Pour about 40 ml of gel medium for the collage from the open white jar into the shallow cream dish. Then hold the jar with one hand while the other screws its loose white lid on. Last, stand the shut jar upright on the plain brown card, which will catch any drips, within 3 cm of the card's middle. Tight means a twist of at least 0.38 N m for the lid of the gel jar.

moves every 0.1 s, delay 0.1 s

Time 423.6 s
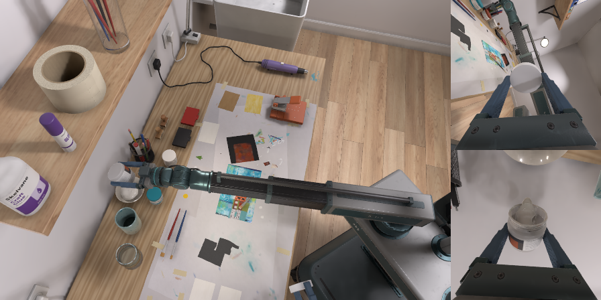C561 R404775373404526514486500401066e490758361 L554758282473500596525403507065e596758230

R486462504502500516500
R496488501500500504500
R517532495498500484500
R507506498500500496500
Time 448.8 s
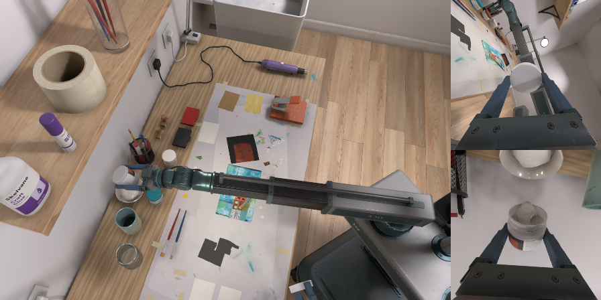C561 R402769374402517514486500401066e488758362 L555758282473500596525403507065e596758230

R517532495498500484500
R507506498499500496500
R486462504502500516500
R495488502501500504500
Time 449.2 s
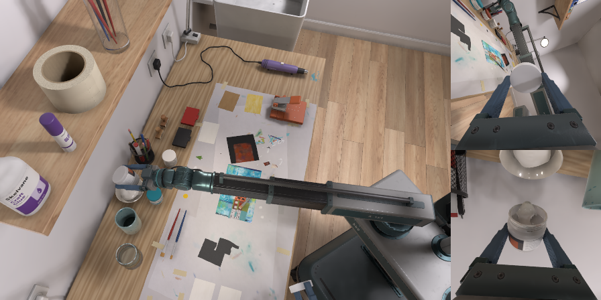C561 R402769374402517514486500401066e488758362 L555758282473500596525403507065e596758230

R516532495498500484500
R507506498499500496500
R486462504502500516500
R496488502501500505500
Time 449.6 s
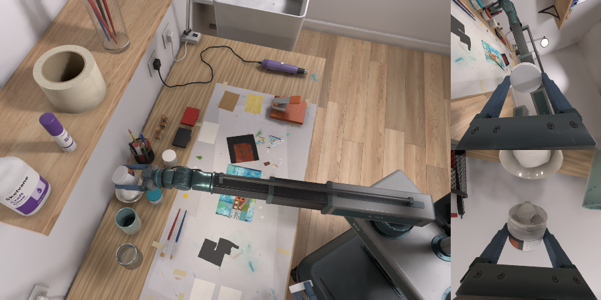C561 R402769374402517514486500401066e488758362 L555758282473500596525403507065e596758230

R517532495498500484500
R507506498499500496500
R485462504502500516500
R495488502501500504500
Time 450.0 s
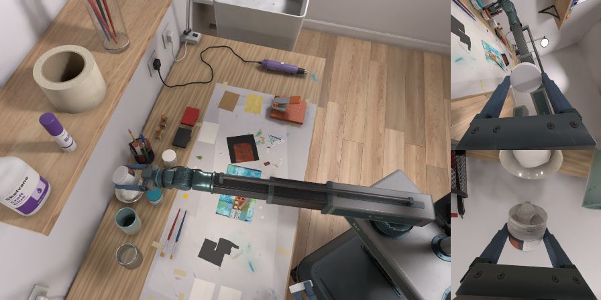C561 R402769374402517514486500401066e488758362 L555758282473500596525403507065e596758230

R517532495498500484500
R507506498499500496500
R486462504502500516500
R495488502501500504500
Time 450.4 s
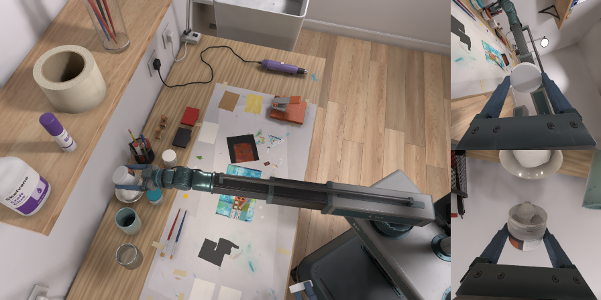C561 R402769374402517514486500401066e488758362 L554758282473500596525403507065e596758230

R517532495498500484500
R507506498499500496500
R486462504502500516500
R495488502501500504500
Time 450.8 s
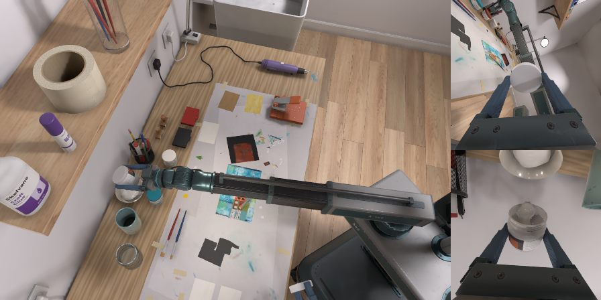C561 R402769374402517514486499401066e488758362 L555758282473500596525403507065e596758230

R516532495498500484500
R507506498500500496500
R486462504502500516500
R496488502500500505500
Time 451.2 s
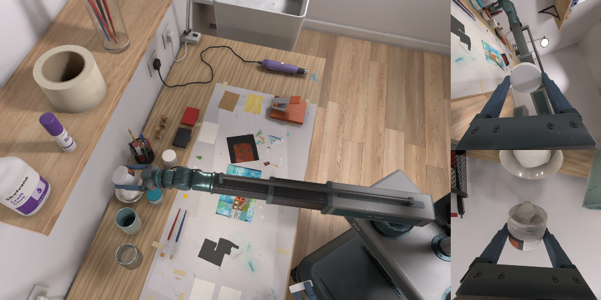C561 R402769374402517514486500401066e488758361 L555758282473500596525403507065e596758230

R517532496498500484500
R507506498500500496500
R485462504502500516500
R495488502500500505500
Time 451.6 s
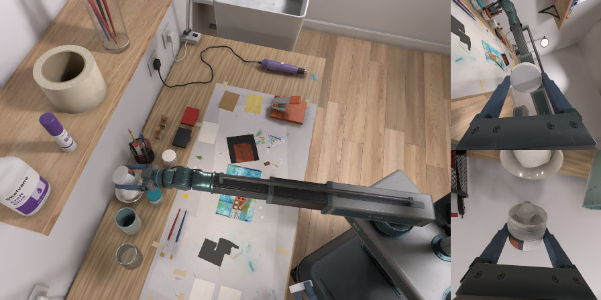C561 R402769374402517514486500401066e488758361 L555758282473500596525403507065e596758230

R517532496498499484500
R507506498500500496500
R486462504502500516500
R495488501500500504500
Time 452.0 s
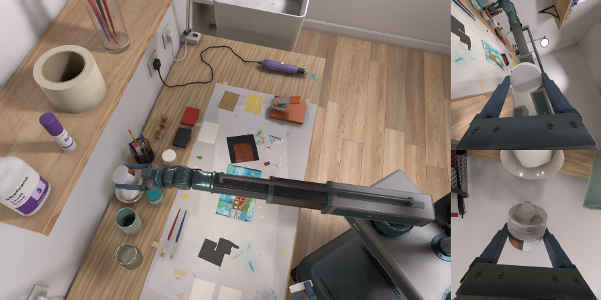C561 R402769374402517514486500401066e488758362 L554758282473500596525403507065e596758230

R517532495498500484500
R507506498500500496500
R486462504502500516500
R495488502500500504500
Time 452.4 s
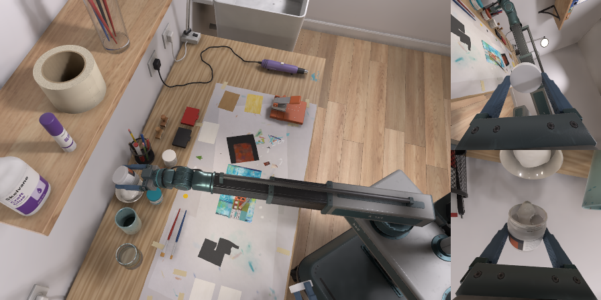C561 R402769374402517514486500401066e488758362 L555758282473500596525403507065e596758230

R516532495498500484500
R507506498500500496500
R485460505503500517500
R488476504501500510500
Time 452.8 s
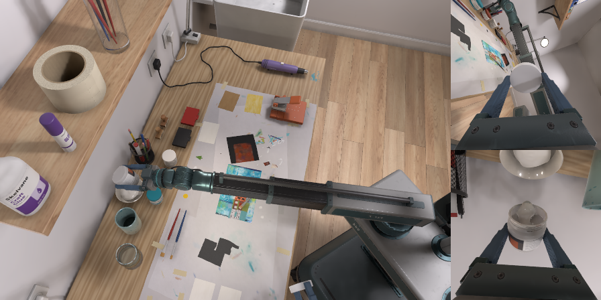C561 R402769374402517514486500401066e488758362 L555758282473500596525403507065e596758230

R506516498498500491500
R512525496498500487500
hold
hold
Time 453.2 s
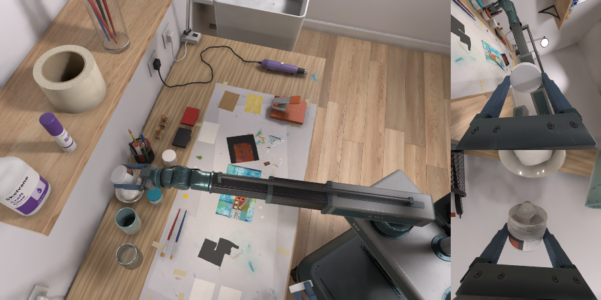C561 R403775373404526513486500401066e489758361 L554758282473500596525403507065e596758230

R501498500
hold
hold
hold
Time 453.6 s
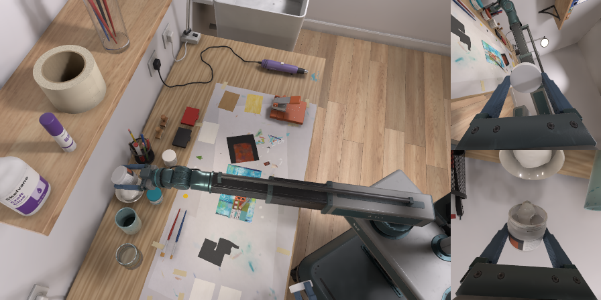C561 R403775373404526513486500401066e489758361 L554758282473500596525403507065e596758230

R493474502502500511500
R488459504503500518500
R504498499500500500500
R521539494497500481500
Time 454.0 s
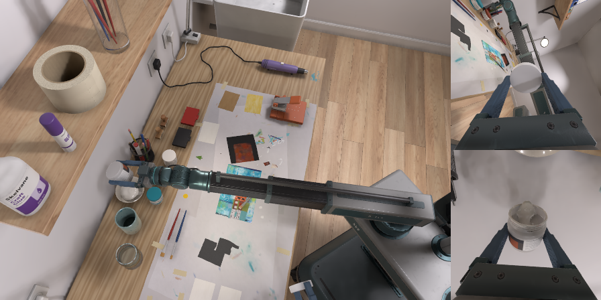C561 R401769374402517514486500401066e488758362 L554758282473500596525403507065e596758230

R508509497499500495500
R486463504502500516500
R496488502501500504500
R517532496498500484500
